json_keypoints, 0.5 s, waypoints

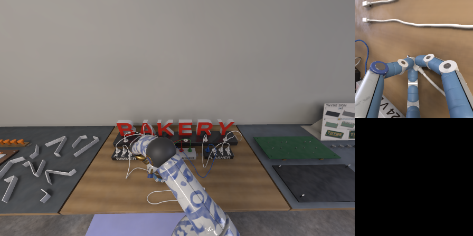R 402 207 17, -26 -62 -74, 30 67 -68, 6, tips 0 -8 144, 12 4 145, -12 5 145. Base. Camera 28 149 716, 82 -2 -58, -2 -100 0
{"arm": {"points": [433.8, 281.7, 105.0, 398.1, 198.1, 25.5, 406.1, 215.8, 7.7], "thumb": [0.0, -8.5, 144.1], "index": [11.5, 4.0, 145.3], "middle": [-12.1, 4.6, 144.9]}, "base": [0.0, 0.0, 0.000]}

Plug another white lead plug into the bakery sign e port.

{"arm": {"points": [434.0, 281.9, 154.4, 399.3, 200.4, 72.8, 405.3, 213.8, 59.2], "thumb": [0.0, -6.9, 143.4], "index": [2.9, 1.6, 141.4], "middle": [-3.0, 2.6, 140.9]}, "base": [0.0, -0.1, 0.000]}
